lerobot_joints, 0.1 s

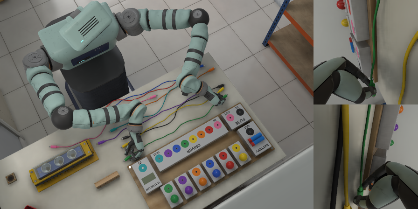R joints 120 29 -93 85 91 -127 99, 656 -65 851, 18 -77 -62, 98 18 6, 10, tips 12 23 104, 13 55 105, 5 37 62. L joints 109 83 -88 108 70 -106 74, 638 417 881, 2 79 -61, -100 -2 -7, 0, tips 14 -31 104, 13 -48 105, 5 -38 52. Torso joints 83. Base. Camera 1005 -112 2180, -34 18 -92, 50 87 -1
{"right_j1.pos": 120.3, "right_j2.pos": 29.5, "right_j3.pos": -93.2, "right_j4.pos": 85.1, "right_j5.pos": 91.0, "right_j6.pos": -127.5, "right_j7.pos": 98.7, "right_grip.pos": 12, "right_thumb_x.pos": 12.4, "right_thumb_y.pos": 23.4, "right_thumb_z.pos": 104.5, "right_index_x.pos": 12.9, "right_index_y.pos": 55.1, "right_index_z.pos": 105.1, "right_middle_x.pos": 5.2, "right_middle_y.pos": 36.6, "right_middle_z.pos": 62.2, "left_j1.pos": 108.5, "left_j2.pos": 83.0, "left_j3.pos": -88.5, "left_j4.pos": 108.1, "left_j5.pos": 70.3, "left_j6.pos": -106.2, "left_j7.pos": 74.2, "left_grip.pos": 0, "left_thumb_x.pos": 14.5, "left_thumb_y.pos": -31.2, "left_thumb_z.pos": 103.6, "left_index_x.pos": 13.3, "left_index_y.pos": -48.4, "left_index_z.pos": 104.9, "left_middle_x.pos": 5.4, "left_middle_y.pos": -37.9, "left_middle_z.pos": 52.4, "t1.pos": 83.5, "forward.pos": 0.0, "left.pos": 0.0, "turn_left.pos": 0.0}

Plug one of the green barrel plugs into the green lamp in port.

{"right_j1.pos": 120.2, "right_j2.pos": 29.3, "right_j3.pos": -93.2, "right_j4.pos": 85.0, "right_j5.pos": 90.9, "right_j6.pos": -127.4, "right_j7.pos": 98.6, "right_grip.pos": 4, "right_thumb_x.pos": 12.5, "right_thumb_y.pos": 28.4, "right_thumb_z.pos": 104.5, "right_index_x.pos": 12.9, "right_index_y.pos": 51.1, "right_index_z.pos": 105.1, "right_middle_x.pos": 4.7, "right_middle_y.pos": 36.6, "right_middle_z.pos": 62.7, "left_j1.pos": 108.5, "left_j2.pos": 83.0, "left_j3.pos": -88.5, "left_j4.pos": 108.1, "left_j5.pos": 70.3, "left_j6.pos": -106.2, "left_j7.pos": 74.2, "left_grip.pos": 0, "left_thumb_x.pos": 13.5, "left_thumb_y.pos": -49.2, "left_thumb_z.pos": 96.6, "left_index_x.pos": 17.3, "left_index_y.pos": -28.4, "left_index_z.pos": 95.9, "left_middle_x.pos": 5.4, "left_middle_y.pos": -37.9, "left_middle_z.pos": 52.4, "t1.pos": 83.5, "forward.pos": -0.1, "left.pos": 0.1, "turn_left.pos": 0.0}
